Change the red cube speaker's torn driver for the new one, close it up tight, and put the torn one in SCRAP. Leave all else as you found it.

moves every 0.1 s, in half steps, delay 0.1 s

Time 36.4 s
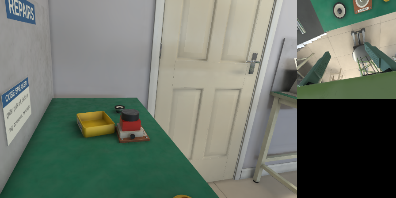C516 R578512271500600500471500596104e604338291

hold
B500500496
B500500485
B500500471
B500500457
B500500446
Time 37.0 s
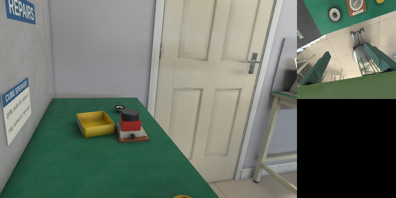C516 R572512280500600500478500597104e600338296

B500500437
B500500431
B500500429
B500500430
B500500433
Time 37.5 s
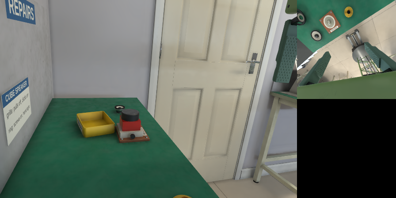C516 R554512318500600500503500600104e586338326

B500500439
B500500449
B500500461
B500500474
B500500488
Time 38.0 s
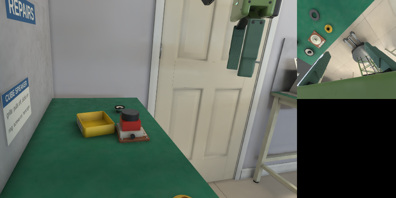C516 R547512351500600500523500597104e579338354

hold
hold
hold
hold
R500502500
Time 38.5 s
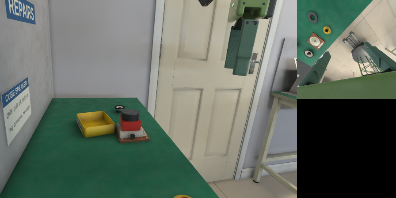C516 R547512353500600500524500597104e579338357

R500512500e500512500
R500526500e500528500
R500540500e498540499
R500550500e493548499
R500550500e494548498
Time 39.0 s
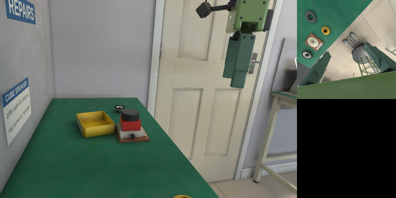C516 R547520353500600500524500597104e578344357

R500544500e498542499
R500536500e502538501
R500538500e502538501
R500538500e502538501
R498538499e500538500
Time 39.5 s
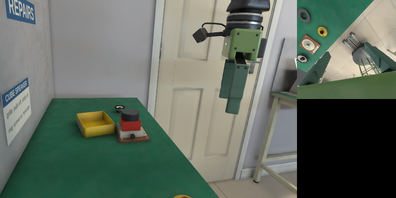C516 R547532353500600500524500597104e577356357

R498536499e502536501
R500528500e509530502
Re512514501
hold
hold
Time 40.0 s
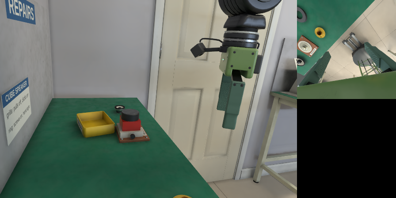C516 R547538353500600500524500597104e579364357

R500504500
hold
hold
hold
R500500500e506502502
Re512502501
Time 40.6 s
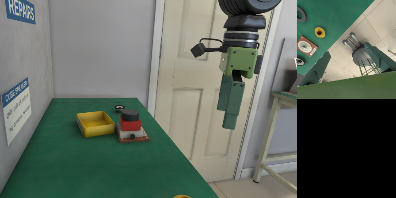C516 R547538353500600500524500597104e579364357

Re516504502
Re518504503
R500498500e522506504
Re525506504
Re528510504
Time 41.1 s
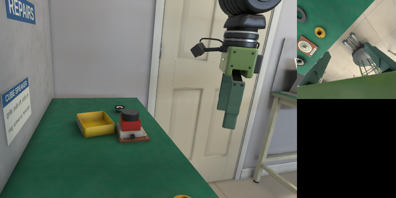C516 R547538353500600500524500597104e583365358

Re531510506
Re532512504
Re532512504
Re532514504
Re532514504
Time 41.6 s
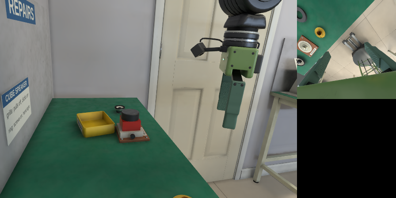C516 R547538353500600500524500597104e592368359

Re532516504
Re532516504
Re532518504
Re532518504
Re531518506
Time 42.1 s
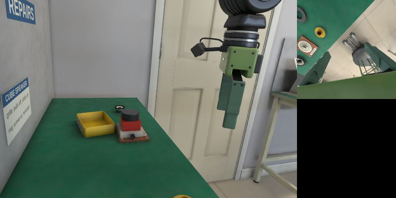C516 R547538353500600500524500597104e601373360

Re529518505
R500502500e525518504
Re520514503
Re516512502
hold
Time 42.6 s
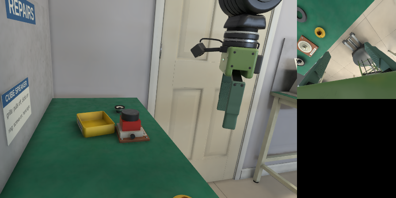C516 R547538353500600500524500597104e608377361

Re504506501
hold
R500502500
hold
hold
hold
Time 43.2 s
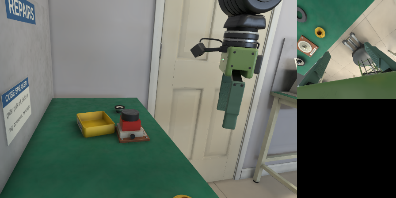C516 R547538353500600500524500597104e610379361

R491500508500498503500
R478500518501498506492
R462502533503496512500
R445502548504494518485
R432502561504494524500
R423504570505492526491
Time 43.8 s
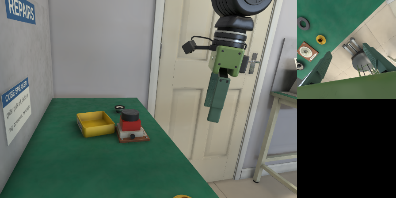C516 R538538360491600502520500598089e608379365

R421504570504492528500
R419504572505492526497
R421508570504494521500
R423512570503496512500
R425516571
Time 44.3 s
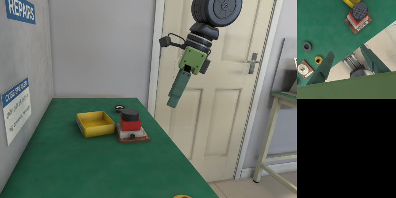C516 R517540379469595504513500599078e601384375

R430518567500500503500
R438522561
R448522554
R463518537
R478512521
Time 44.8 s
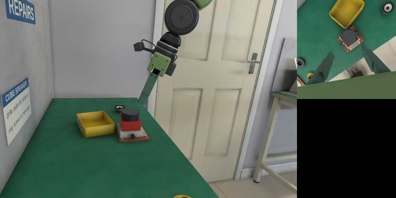C516 R499545397467594504513500599078e589393386

R491504508
hold
hold
hold
R494510501
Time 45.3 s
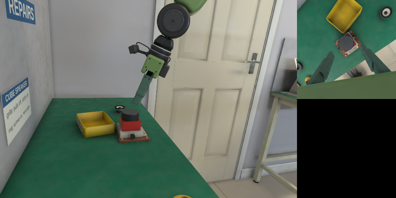C516 R497547400466594504513500599078e587395388

R489524501500500500495
R483542502
R480552503500500500496
R480552503
R483544502
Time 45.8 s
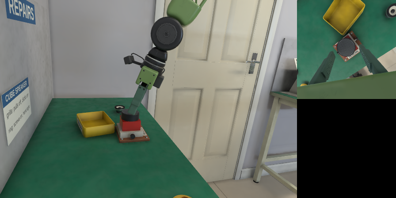C516 R493557400467594504513500599072e581401389

R490526503
R496512502
R500504500
hold
hold
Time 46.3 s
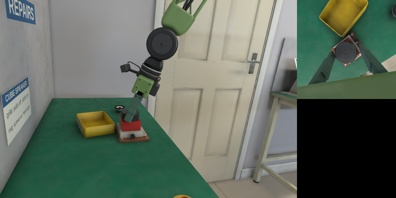C516 R491562401466594504513500599072e576406390

R500498500500500500476
R500500500
hold
hold
hold
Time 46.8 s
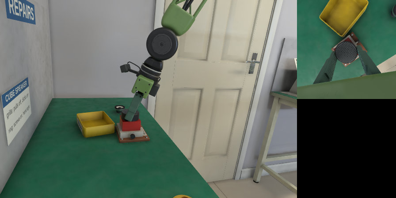C516 R491562401466594504513500599057e576406390

hold
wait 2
R502494501
R502488501
R502474501
R500472500
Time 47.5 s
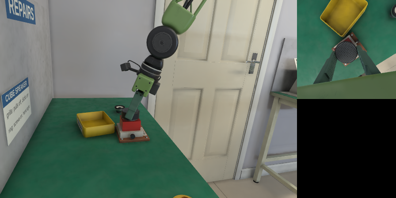C516 R491560401466594504513500599056e576405390

R500474500
R498478499
R498488499
hold
hold
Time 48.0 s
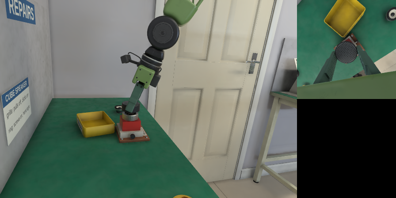C516 R491555401466594504513500599056e580402389

R495492496
R488484486500498500500
R473482464500496500500
R458490443500494500500
R449506428500494500500
R445522424500492500500
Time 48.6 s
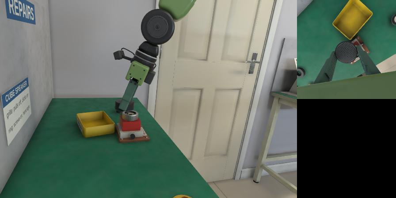C516 R485552393467594503510500600056e579402384

R447542428499492502500
R452558438499492502500
R464572455499492502500
R479580468500494500500
R489568484502496501500
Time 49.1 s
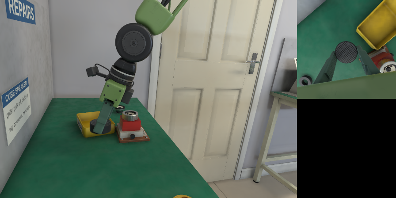C516 R472565376466594501503500600056e566415375

R496548495500496503500
R500528500
R500514500
hold
hold
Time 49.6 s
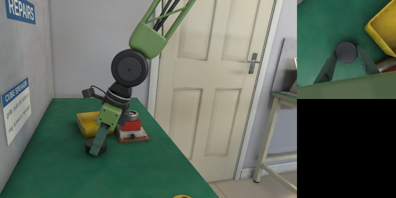C516 R470576374465594500500500600056e560423373

hold
R500502500500500500515
hold
hold
hold
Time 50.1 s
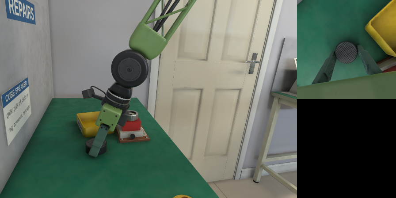C516 R470577373466594500500500600067e560424373

R500496500500502497500
R502486501500506497500
R503472502498512496500
R503454502496520495500
R507440508496526492500
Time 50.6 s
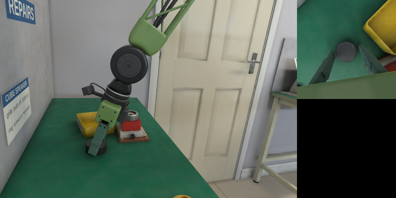C516 R470573374467595501505501600072e561422373

R511432511495530491500
R512432517493532489497
R516432522494534488500
R524438528494534488500
R526442535494532488500
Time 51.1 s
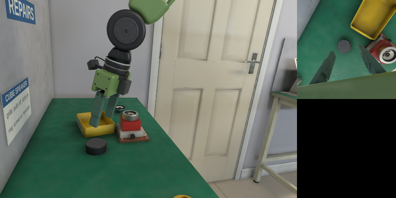C516 R474555378477597504534504594069e569412374

R531452544496532489500
R536464551496532489500
R541480555493532489497
R540500559493532489500
R537522554496532489500
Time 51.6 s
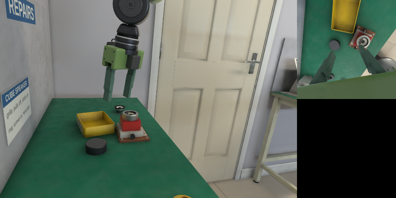C516 R483544390488599504562504579066e577404382

R531542544496532489500
R524554531496530489500
R517556518495526491500
R508552506496520492500
R503546502
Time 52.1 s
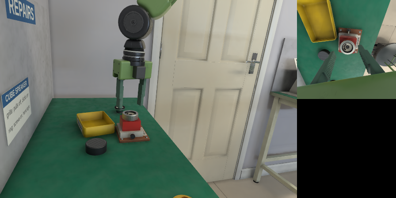C516 R491555400498600501582501557066e573409390

R500534500500502500500
R500518500
R500508500
R500504500
hold
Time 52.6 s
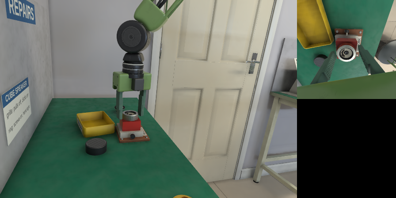C516 R491563401500600500584500554066e569414391

R500498500500500500475
R500500500
hold
hold
hold
hold
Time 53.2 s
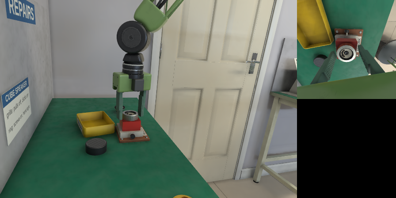C516 R491563401500600500584500554065e569414391

hold
hold
hold
hold
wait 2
R500500500500466500500
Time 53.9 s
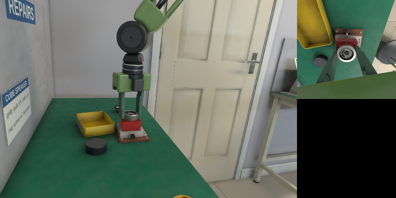C516 R491563401500600500584500554049e568414391

R500500500500432500500
R500498500500422500500
R500498500500422500500
R500498500500422500500
R502498501500422500500
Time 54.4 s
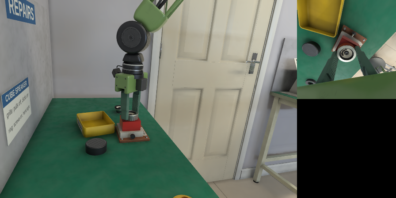C516 R491563401500600500543500590049e568414391

R502498501500422500500
R502498501500422500500
R500498500500422500500
R502498501500422500500
R502498501500422500500
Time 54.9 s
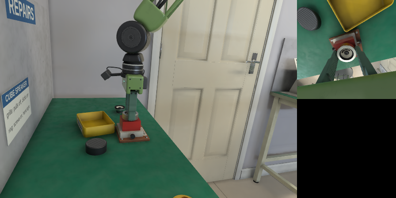C516 R491563400500600500470500595049e568414391

R502498501500422500500
R502498501500422500500
R502498501500422500500
R500498503500422500500
R500498503500422500500
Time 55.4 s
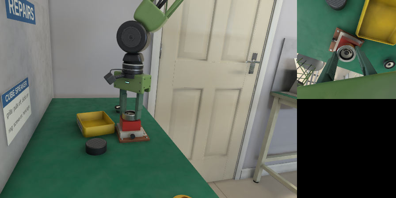C516 R491563400500600500413500549049e569414391

R500498503500422500500
R500498503502422501500
R500498503502420501500
R499498502500420500500
R499498502500422500500
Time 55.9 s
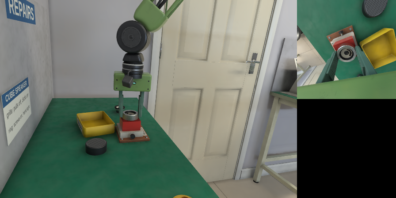C516 R491563400500600500403500475049e569414391

R499498502502422501500
R499498502502422501500
R499498502500422500500
R499498502500428500500
R499498502500456500500
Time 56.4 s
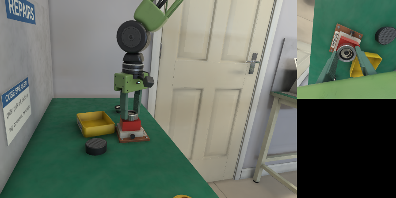C516 R492563400500600500446500416049e569414390

R499498502500484500500
hold
hold
R499498502500504500510
R499498502500510500500
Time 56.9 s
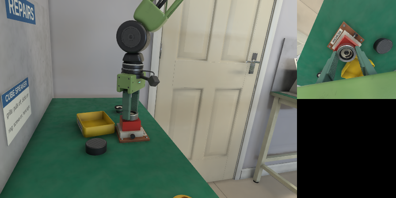C516 R492563400500600500465500406049e569414391

R499498502500538500500
R500500500500566500500
R500500500502578501500
R500500500502580501500
R501500498500578500500
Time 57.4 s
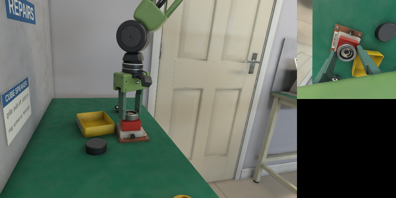C516 R491562401500600500429500430059e569414391

R500502500500578500500
R500500500500580500500
R500500500500580500500
R500500500500578500500
R500500500500578500500
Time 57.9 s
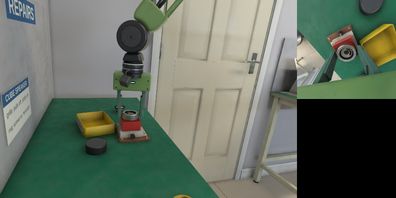C516 R491562401500600500400500499059e569414390

R500500500500580500500
R500500500500580500500
R500500500500578500500
R500500500500578500500
R500500500500580500500
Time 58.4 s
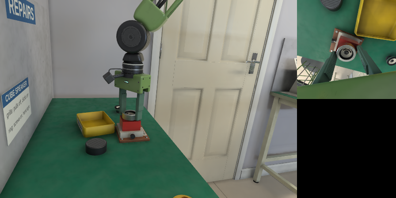C516 R491562401500600500427500568059e569414390

R500500500500580500500
R500500500500578500500
R500500500500578500500
R500500500500578500500
R500500500500580500500
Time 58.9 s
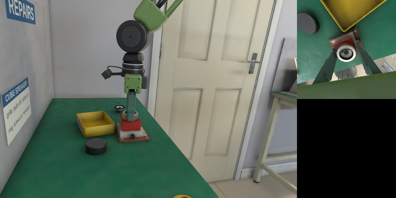C516 R491562401500600500494500600059e569414391

R500500500500580500500
R500500500500578500500
R500500500500578500500
R500500500500580500500
R500500500500580500500
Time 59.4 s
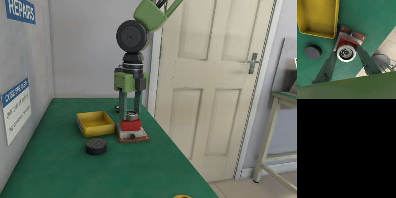C516 R491562401500600500565500576059e569414391

R500500500500578500500
R500500500500578500500
R500500500500580500500
R500500500500580500500
R500500500500578500500
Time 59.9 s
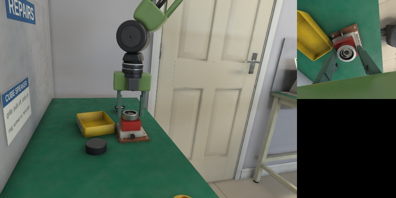C516 R491562401500600500600500510059e569414391

R500500500502578501500
R500500500502578501500
R500500500500580500500
R500502500500580500500
R500500500500578500500
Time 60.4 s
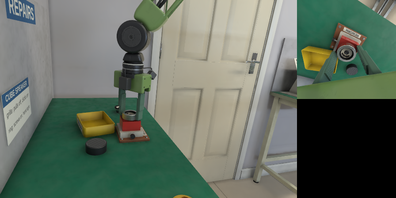C516 R491562401500600500579500438059e569414390

R500500500500578500500
R500500500500580500500
R500500500500570500482
R500500500500540500500
R500500500500504500500
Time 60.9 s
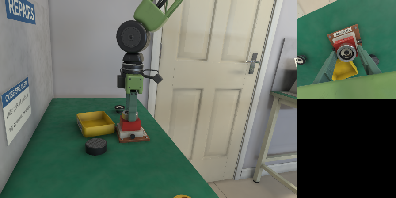C516 R491562401500600500517500401059e569414390

R500500500500462500500
R500498500500432500500
R500498500500420500500
R500498500500420500500
R500498500500420500500
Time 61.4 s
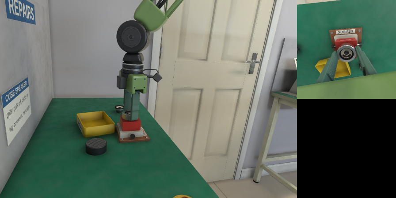C516 R491563401500600500552500415049e569414390

R500498500500420500500
R500498500500420500500
R500498500500420500500
R500498500500420500500
R500498500500422500500
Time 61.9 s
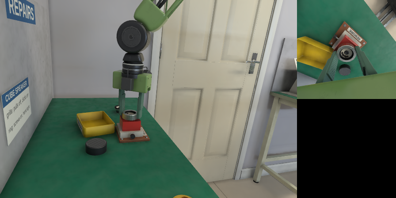C516 R491562401500600500597500475049e569414390

R500498500500422500500
R500498500500420500500
R500498500500420500500
R500498500500420500500
R500498500500420500500
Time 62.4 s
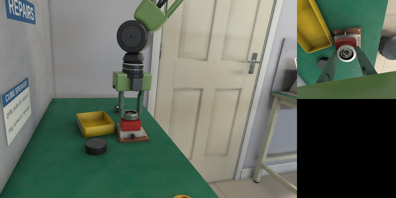C516 R491562401500600500587500549049e569414390

R500498500500420500500
R500498500500420500500
R500498500500420500500
R500498500500420500500
R500498500500422500500
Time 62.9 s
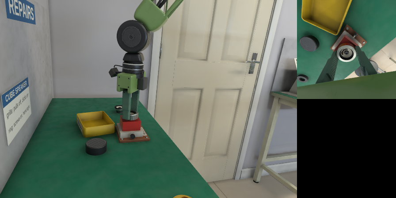C516 R491562401500600500528500596049e569414390

R500498500500422500500
R500498500500420500500
R500498500500420500500
R500498500500420500500
R500498500500420500500
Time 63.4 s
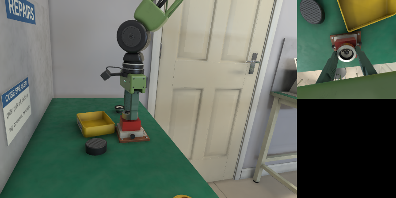C516 R491562401500600500454500589049e569414391

R500498500500420500500
R500498500500420500500
R499498502500420500500
R499498502500420500500
R500498500500420500500
